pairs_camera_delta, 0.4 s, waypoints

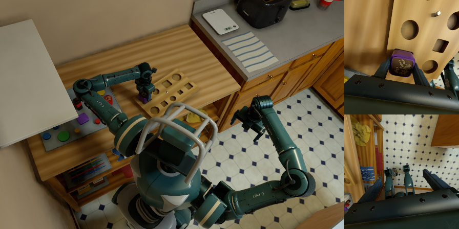R 313 70 1178, -9 52 85, 75 59 -28, 110. L -151 -107 1497, -9 52 85, 69 65 -32, 55. Base. Camera 1299, 10 -52 -85

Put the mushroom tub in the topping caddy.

R: position x=+0 y=+0 z=+0 rotation rx=-0.1 ry=-0.4 rz=+0.2 | L: position x=-2 y=+10 z=+17 rotation rx=+0.1 ry=+0.1 rz=+0.0 grip=-9 | base forward=+0 left=+0 turn_left=+0.0
